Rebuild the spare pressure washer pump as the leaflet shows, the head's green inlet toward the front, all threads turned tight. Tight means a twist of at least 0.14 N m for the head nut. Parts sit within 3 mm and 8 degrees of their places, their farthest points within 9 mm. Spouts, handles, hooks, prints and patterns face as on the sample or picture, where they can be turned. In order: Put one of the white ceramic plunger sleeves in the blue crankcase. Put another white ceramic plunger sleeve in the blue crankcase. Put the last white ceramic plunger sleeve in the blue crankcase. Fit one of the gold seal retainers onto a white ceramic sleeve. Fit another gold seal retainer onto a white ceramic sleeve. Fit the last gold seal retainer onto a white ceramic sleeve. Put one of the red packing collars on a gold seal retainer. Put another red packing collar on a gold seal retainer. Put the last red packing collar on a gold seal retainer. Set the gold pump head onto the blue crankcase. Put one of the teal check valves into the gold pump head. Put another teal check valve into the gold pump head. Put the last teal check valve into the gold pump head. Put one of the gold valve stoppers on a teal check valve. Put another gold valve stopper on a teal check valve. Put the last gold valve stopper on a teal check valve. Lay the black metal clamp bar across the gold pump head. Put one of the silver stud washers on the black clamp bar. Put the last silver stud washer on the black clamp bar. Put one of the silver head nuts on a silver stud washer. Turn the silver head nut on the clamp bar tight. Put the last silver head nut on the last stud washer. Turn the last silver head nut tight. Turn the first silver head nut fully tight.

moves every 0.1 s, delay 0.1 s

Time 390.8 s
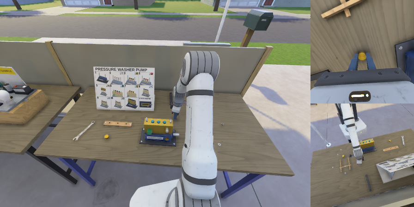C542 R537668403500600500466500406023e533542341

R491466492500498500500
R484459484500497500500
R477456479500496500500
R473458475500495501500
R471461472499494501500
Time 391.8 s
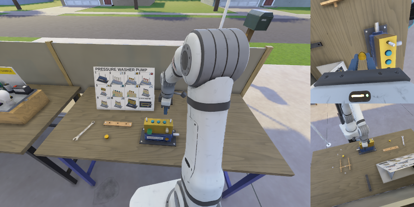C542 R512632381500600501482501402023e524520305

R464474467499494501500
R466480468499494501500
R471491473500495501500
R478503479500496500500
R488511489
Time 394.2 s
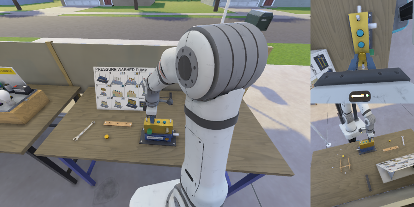C542 R495633366500600501492501400023e520518297

hold
hold
hold
R500504499
R500499499
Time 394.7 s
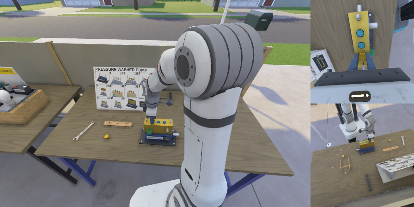C542 R495634366500600501492501400023e520518298

R500498499
hold
hold
R500499500
R500500500499500500510
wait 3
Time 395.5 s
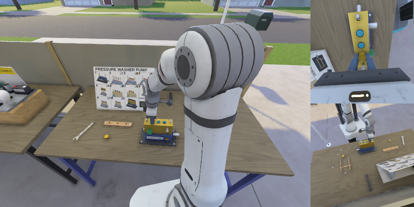C542 R496634365500600500492500400032e520518297

hold
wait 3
R500490500
R499480500
R491476499
R480482499500500500508
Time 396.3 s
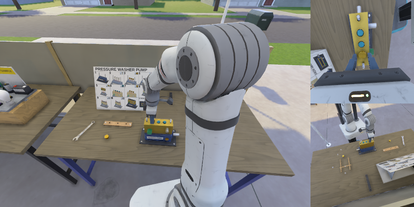C542 R496631365500600500492500400033e521517295

R463493499
R451503499
R444512498
R443518498
R443521498
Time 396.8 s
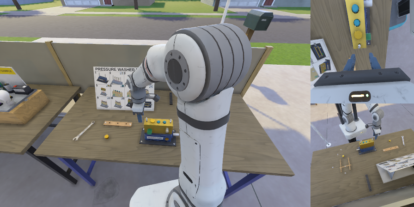C542 R474629364500600500492500400041e512520300

R444524498
R445526498
R446528499
R447529499
R449531498
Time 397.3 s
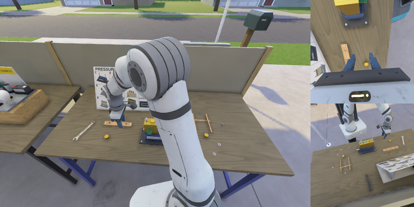C542 R447641364501600500492500400041e494529310

R450534498
R453536498
R461537499
R472536499
R485530500
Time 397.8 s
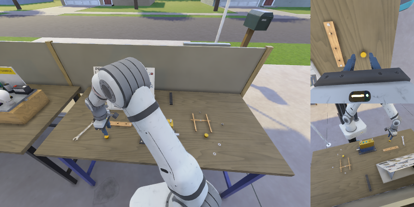C542 R426656363501600500492500400041e480540316

R494522500
R499511500
hold
hold
hold
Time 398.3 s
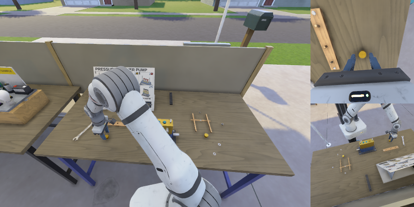C542 R422666363500600500492500400041e474545319

hold
R500505500
R500510499500499500460
R501510499
hold
R500501500
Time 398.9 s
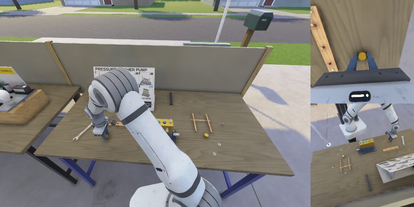C542 R422669363500600500492500400025e473547320

hold
hold
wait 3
R501490500
R504478500
R512463500
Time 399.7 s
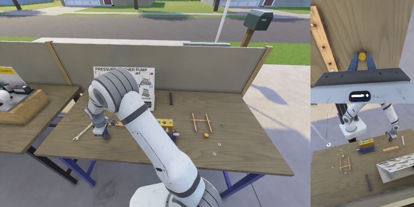C542 R422667363500600500492500400024e475545318

R522456501
R531453501
R538456501
R543460501
R546463502
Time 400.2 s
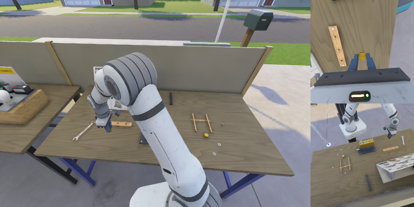C542 R436646363499600500492500400024e491531311

R548465502
R549467501
R551469501
R552472501
R553474502
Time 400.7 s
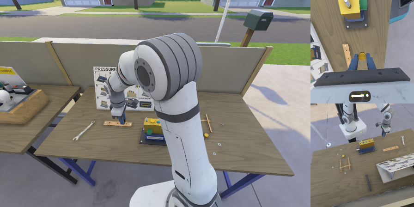C542 R460629364499600500492500400024e509521300

R554477502
R556480502
R557484501
R557490502
R555499502
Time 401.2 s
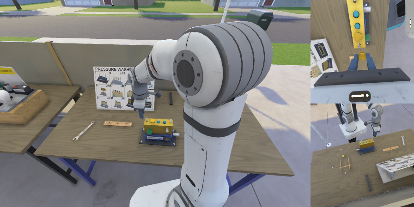C542 R487619364499600500492500400024e522516289

R544511502
R531521501
R516524501
R506520501
R501511500
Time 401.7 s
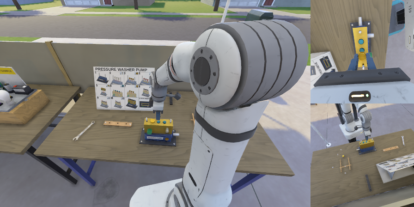C542 R504626364500600500492500400024e524516291

hold
R500500500
hold
hold
hold
R500500500
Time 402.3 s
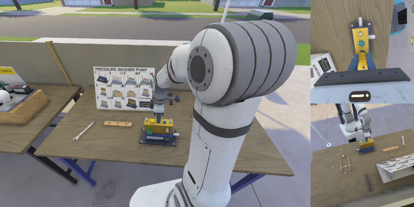C542 R504628364500600500492500400024e524516292

R500501500
R500503500
R500505500
R500507500
R500508500
R500509500
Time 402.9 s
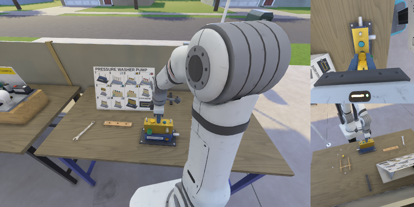C542 R504631365500600500492500400024e524517293

R500512500
R500513500
R500513500
R500515500
R500516500
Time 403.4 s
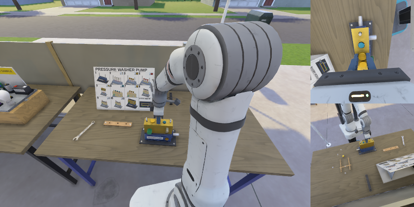C542 R504634365500600500492500400024e523517296

R500515500
hold
hold
R500505500
R500500500
R500498500
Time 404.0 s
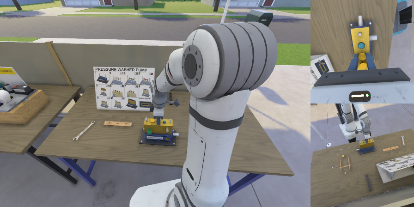C542 R504634365500600500492500400024e523517296

hold
hold
R500499500
R500500500500500500510
R500500500500500500509
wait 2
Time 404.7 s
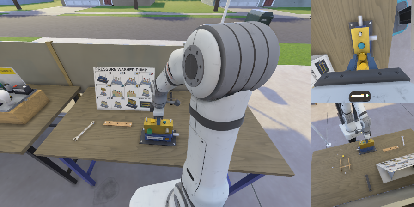C542 R504635365500600500492500400033e523517296

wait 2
R501489500
R505479500
R518473500
R532478500500500500509
R547488501
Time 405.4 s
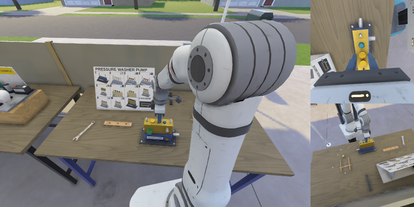C542 R509627364500600500492500400033e526516289

R555499501
R560510500
R560516500
R559521500
R558524501
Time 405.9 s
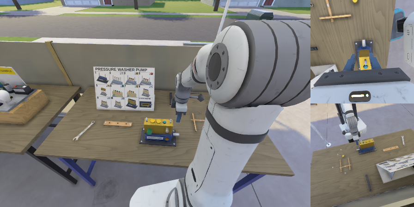C542 R536629364499600500492500400042e532516291

R557526501
R555528500
R554531500
R553534500
R550537500
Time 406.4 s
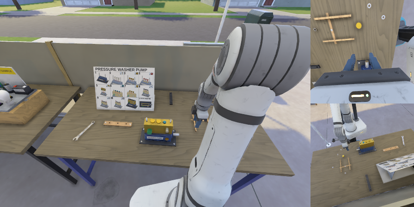C542 R563642365499600500492500400042e542520304

R546540500
R534541501
R522540501
R510533500
R504524499
